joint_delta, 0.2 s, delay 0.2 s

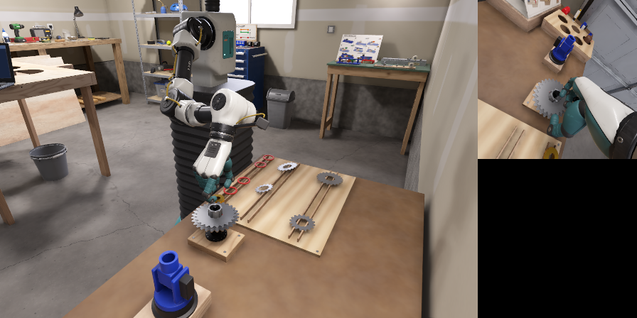R joints 25 43 76 11 -92 77, 445 -619 906, 6 11 -99, 1 -99 -11, 26, tips 16 20 106, 16 77 108, 6 44 74, -10 41 65, -22 39 59. Torso joints 359. Base. Camera 787 -1105 1300, -46 77 -44, 86 51 0

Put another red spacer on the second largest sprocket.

R506507510507486497499t500501500i500497500m500500500r500499501l500500500 B500500500
